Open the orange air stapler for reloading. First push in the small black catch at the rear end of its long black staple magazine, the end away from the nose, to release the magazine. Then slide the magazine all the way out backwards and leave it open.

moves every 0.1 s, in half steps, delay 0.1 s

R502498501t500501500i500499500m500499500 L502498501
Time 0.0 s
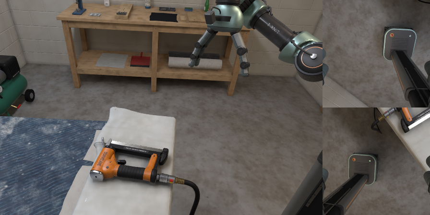C536 R544566392497596473424516563126t500425646i512574647m488574647e575544473 L676580269500600500430500572126t500575645i512426647m488426647e748508299

R479506492497498505500t500509500i500491500m500491500
R443520477493496512500t500512500i500488500m500488500
R419530466491494517500t500511499i500489499m500489499
R410534462489494518500t500508499i500490499m500490499
R410532462489494520500t500506500i500489500m500489500
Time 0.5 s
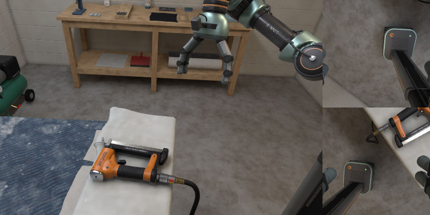C536 R531570386490594468421512560105t500438645i512560647m488560647e573543471 L676580269500600500430500572126t500575645i512426647m488426647e748508299

R412532463489494520500t500506500i500488500m500488500
R412530463489492520500t500506500i500488500m500488500
R412530463489494520500t500507500i500488500m500488500
R412530463489494520500t500508500i500488500m500488500
R411530461489494520500t500509500i500488500m500488500
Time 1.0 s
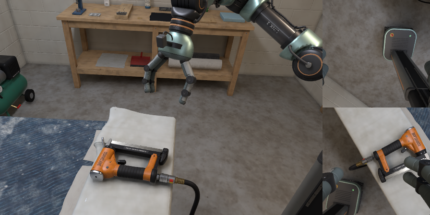C536 R507579376478588458416505554078t500448646i512543647m488543647e570535463 L676580269500600500430500572126t500575645i512426647m488426647e748508299

R433522472492496515500t500509500i500488500m500488500
R469510486494498508500t500509500i500495500m500495500
Rt500509500i500495500m500495500
R505494503499500502500t500511500
Rt500501500i500498500m500498500
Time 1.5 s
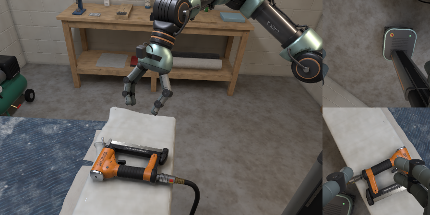C536 R495584371472584453414500551052t500461646i512531647m488531647e567530456 L675580268500600500430500572126t500575645i512426647m488426647e748508299

Rt500509498i500491498m500491498
Rt500505500i500499500m500499500
hold
Rt500504500i500498500m500498500
R503488503t500501500i500501500m500501500e500492500 L502490501e499492498
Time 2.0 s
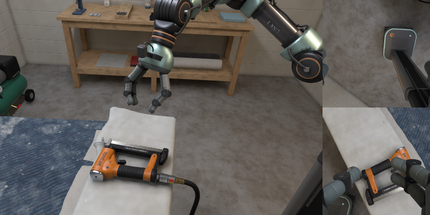C536 R495583371472584453414500551041t500470645i512527646m488527646e567529456 L676580268500600500430500572126t500575645i512426647m488426647e748508299

R505474503e500476500 L505476503e499478498
R505460503e499462498 L505460503e500462500
R504450501e501452496 L504450501e497452505
R502444501e503446495 L502444499e495448510
R502450501e501450496 L502452499e495452506
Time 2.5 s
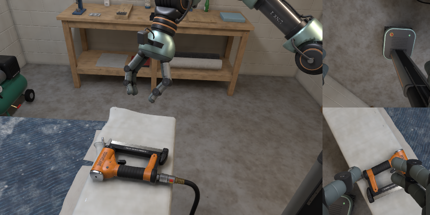C536 R495574371472584453414500551040t500471645i512528646m488528646e567522456 L676571269500600500430500572126t500575645i512426647m488426647e748501299

R502456501e499456498 L502458501e498458501
R502460501e499460498 L502460501e499460498
R502458501e499458498 L502458501e500458500
R504458501e499458498 L502458501e499458498
R504456501e499456498 L502458501e499458498
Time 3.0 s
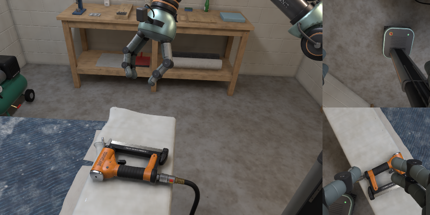C536 R495562371472584453414500551040t500471645i512528646m488528646e567508455 L676558269500600500430500572126t500575645i512426647m488426647e748487300

R502456501e499458498 L504458501e499458498
R502464501e496464501 L504466501e502464491
R502480501e496478501 L502482501e503476489
hold
hold
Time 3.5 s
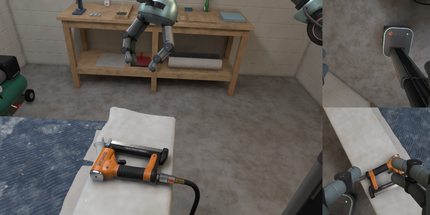C536 R495555371472584453414500551040t500471645i512528646m488528646e567501456 L676552269500600500430500572126t500575645i512426647m488426647e748480299

hold
hold
hold
hold
R505498496498500499500
R506500492493502496500
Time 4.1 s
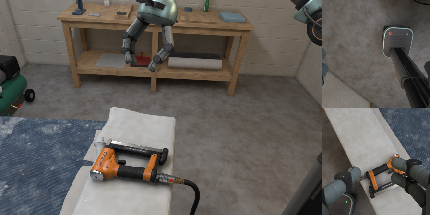C536 R495555371472584453414500551040t500471645i512528646m488528646e567501456 L676552269500600500430500572126t500575645i512426647m488426647e748480299

R506504486486506494500
R506504479481508491500
R507504475476508488500
R509504472471510486500
R511502466466514483500
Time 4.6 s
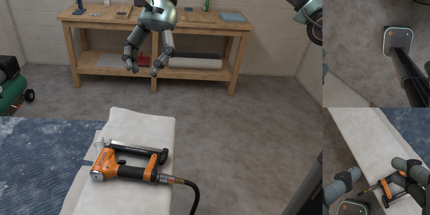C536 R496556365476577442418516555040t500471645i512528646m488528646e566505457 L676552269500600500430500572126t500575645i512426647m488426647e748480299

R510500462460516478500
R509498460457518475500
R507496460452520472500
R505490461449522467500
R504488463445524462500
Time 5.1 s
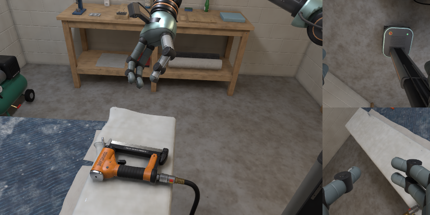C536 R498556354479555419436555553040t500471645i512528646m488528646e562517461 L676552269500600500430500572126t500575645i512426647m488426647e748480299

R499486469446526458500
R496484472442528452500 L504498501
R491484478439530449500
R487488483437532443500
R479492494438532439500
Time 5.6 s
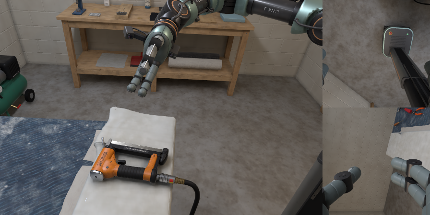C536 R496552346471517406481595523040t500471645i512528646m488528646e560537464 L676552269500600500430500572126t500575645i512426647m488426647e748480299

R477500500438530437500
R474512505437530433500
R476524509439530428500
R477536513440530424500
R481550514439528422500
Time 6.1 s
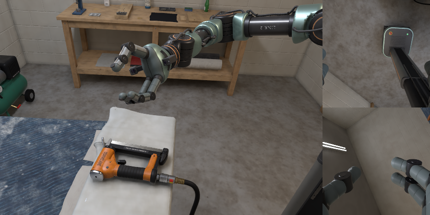C536 R488555347446491416541584465040t500471645i512528646m488528646e562562463 L676552269500600500430500572126t500575645i512426647m488426647e748480299

R489564512441528421500
R495578510445528418500
R499592511447528413500
R500598515456530415500
R498594521471532423500
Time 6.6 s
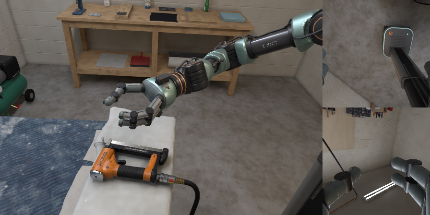C536 R484576350423504437563509423040t500471645i512528646m488528646e570586454 L676552269500600500430500572126t500575645i512426647m488426647e748480299

R497588532484534432500
R501580539495532441500
R506576542501528446500
R514568542505526446500
R523560541506524450500
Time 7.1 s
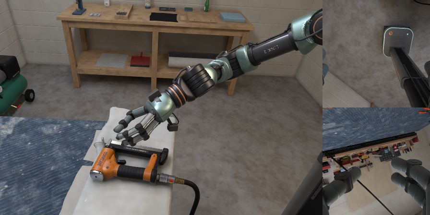C536 R484599359421545458533472410040t500471645i512528646m488528646e572593449 L676552269500600500430500572126t500575645i512426647m488426647e748480299

R531558541509524452500
R536552537510520455500
R541544534510518457500
R545538533510516462500
R546530530510514464500
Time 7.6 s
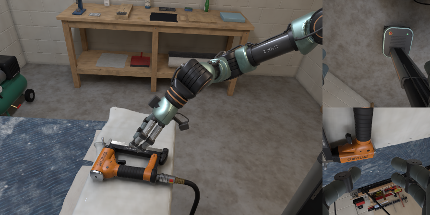C536 R493615369441577476502472404040t500471645i512528646m488528646e570592447 L676552269500600500430500572126t500575645i512426647m488426647e748480299

R544524529511512467500
R543518525510510470500
R540516522509508472500
R535510521508508477500
R532506518507506481500
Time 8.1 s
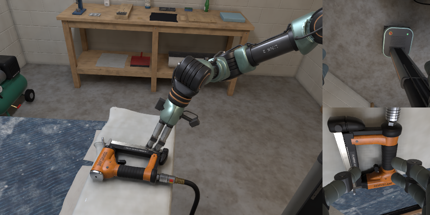C536 R506622376465593489485483403040t500471645i512528646m488528646e568592445 L676552269500600500430500572126t500575645i512426647m488426647e748480299

R527504515506504486500
R520502513507504488500
R515500510505502490500
R510500505
R507500502501500498500
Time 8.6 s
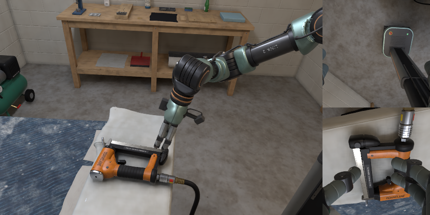C536 R510623379474596495481489402040t500471645i512528646m488528646e568592444 L676552269500600500430500572126t500575645i512426647m488426647e748480299

hold
R502498501
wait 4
R503496503
hold
hold
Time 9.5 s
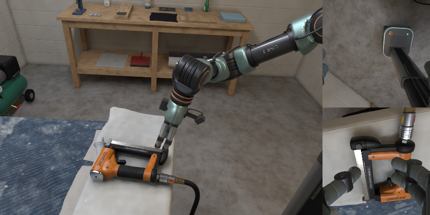C536 R511623379474597495481490402040t500471645i512528646m488528646e568592444 L676552269500600500430500572126t500575645i512426647m488426647e748480299

R504510499508500512500
R506520498518498524500
R507524496523498529500
R505522496526498530500
R505524496526498530500
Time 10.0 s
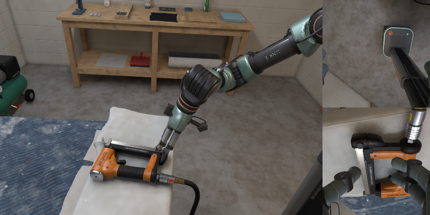C536 R511626379462592504483498401040t500471645i512528646m488528646e574601438 L676552269500600500430500572126t500575645i512426647m488426647e748480299

R506526498522500527500
R504534501514500519500
R501542504
R499538504
R501528502
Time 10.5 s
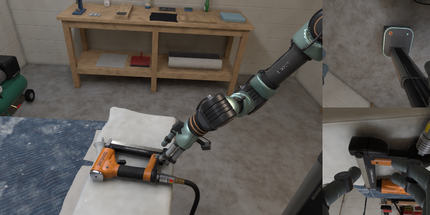C536 R511635378445582517483510402040t500471645i512528646m488528646e590613427 L676552268500600500430500572126t500575645i512426647m488426647e748480299

R501522502
R501518502
R502518499
R502520499
R501522502
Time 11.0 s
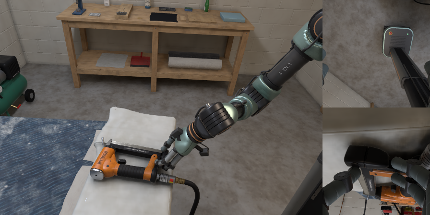C536 R511640378445581518483510402041t500470645i512528646m488528646e593615427 L676552268500600500430500572126t500575645i512426647m488426647e748480299

R501528504499502496500t500501501m500502501
R503528503499514496500
R503528503499528496500t500502500i500499500m500500501
R504528501498536494500t500505499i500496499m500497500
R509528502496538493500t500506499m500497500
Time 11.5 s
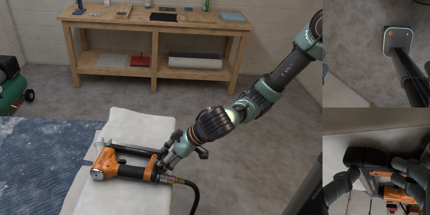C536 R511640378445580523475510404040t500470645i512528646m488527646e593616422 L677552269500600500430500572126t500575645i512426647m488426647e748480298

R511528501496540495500t500506499i500497500 L496498501
R512528499496540495500t500504500m500500501
R512526497494540495500i500501501m500502501
R513526494495536497500t500502501m500503501
R511526495495524497500t500501501i500502501
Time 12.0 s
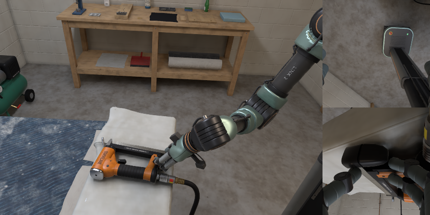C536 R512641379457580541443511418035t500471644i512524646m488523645e591615408 L676552269500600500430500572126t500575645i512426647m488426647e748480299

Ri500503501m500504501
Rt500501500
Ri500504501
R508520500i500504501
R508498500505496488500t500500501i500505501m500504501
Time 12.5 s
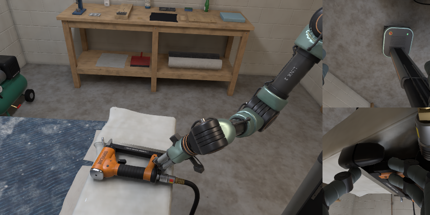C536 R513641378459580543438510422036t500471645i512524646m488524645e591615407 L676552269500600500430500572126t500575645i512426647m488426647e748480299

R506476500514486483500t500498501i500505501m500505501
R505474509513478488500t500497501i500504501m500504501
R505484524506474498500i500503500
R507494539499470502500
R505498546492470502500m500501500
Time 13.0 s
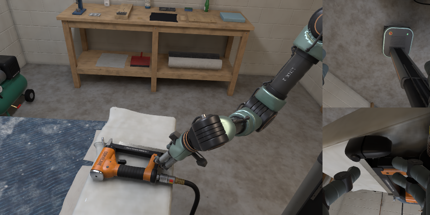C536 R513638380458580543452521415043t500469646i512529647m488529647e591616409 L675552268500600500430500572126t500575645i512426647m488426647e748480299

R506504542487470504500
R510506528482472503500
R519504513483472499500
R529504500483472492500
R539514493482476489500
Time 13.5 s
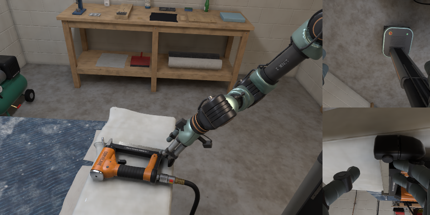C536 R516638388448583521476509403044t500469646i512530646m488530647e591611438 L676552269500600500430500572126t500575645i512426647m488426647e748480299

R548522492483480486500
R556518492490486486500
R563510488496488487500
R565504487499490488500
R561502488499492490500
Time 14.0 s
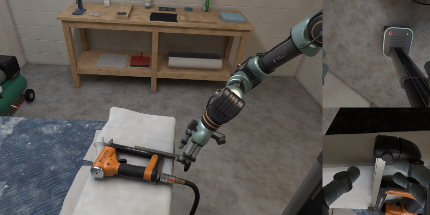C536 R529642385455589503494500400044t500469646i512530646m488530647e592605451 L676552269500600500430500572126t500575645i512426647m488426647e748480299

R547500490500496492500i500500501
R530500495501498496500
hold
R507500502501500498500
hold
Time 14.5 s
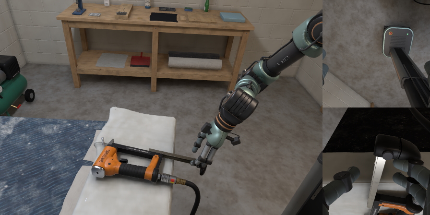C536 R539643382460592501497500400044t500469646i512530647m488530647e598608450 L676552268500600500430500572126t500575645i512426647m488426647e748480299

hold
hold
R495484504t500496500i500503499m500503500
R487468504t500488500i500513499m500512500
R478446496498500507500t500480500i500521499m500520500
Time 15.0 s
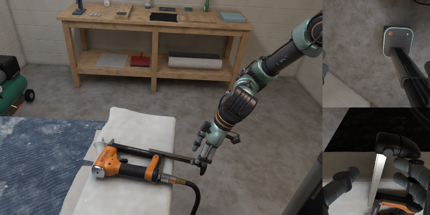C536 R538641383461592501497500400048t500467646i512532647m488532647e597608450 L676552269500600500430500572126t500575645i512426647m488426647e748480299

R475432486495500512500t500475500i500525500m500525500
R473420481494500514500t500475500i500523500m500524500
R475416480494500516500t500476500i500524500m500525500
R476412482494500516500m500517499
R479414485494500516500t500492499m500509499
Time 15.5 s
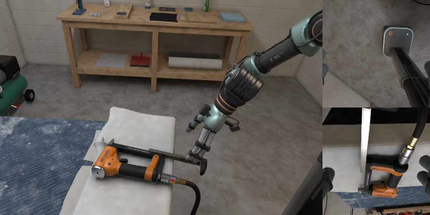C536 R531621378451587497498495400122t500430647i512569647m488569647e585603449 L676552268500600500430500572126t500575645i512426647m488426647e748480299

R488444493497500511500t500497499
R496480499
hold
hold
hold
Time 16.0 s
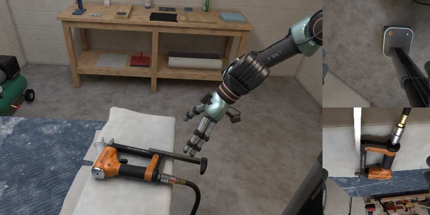C536 R528612376446584496498494400126t500425645i512574647m488574647e579601446 L676552269500600500430500572126t500575645i512426647m488426647e748480299

hold
hold
hold
hold
hold
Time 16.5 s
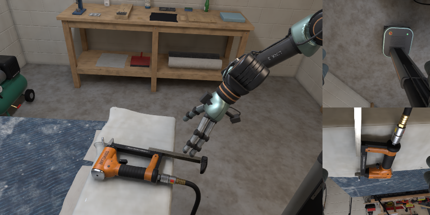C536 R528612376446584496498494400126t500425645i512574647m488574647e579601446 L676552268500600500430500572126t500575645i512426647m488426647e748480299

hold
hold
hold
hold
hold
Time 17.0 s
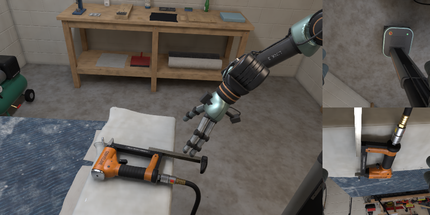C536 R528612376446584496498494400126t500425645i512574647m488574647e579601446 L676552269500600500430500572126t500575645i512426647m488426647e748480299

hold
hold
hold
hold
hold
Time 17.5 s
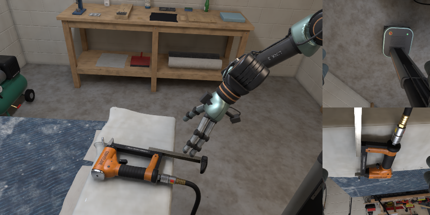C536 R528612376446584496498494400126t500425645i512574647m488574647e579601446 L676552269500600500430500572126t500575645i512426647m488426647e748480299

hold
hold
hold
hold
hold
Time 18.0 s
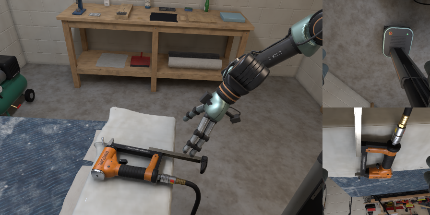C536 R528612376446584496498494400126t500425645i512574647m488574647e579601446 L676552269500600500430500572126t500575645i512426647m488426647e748480299

done
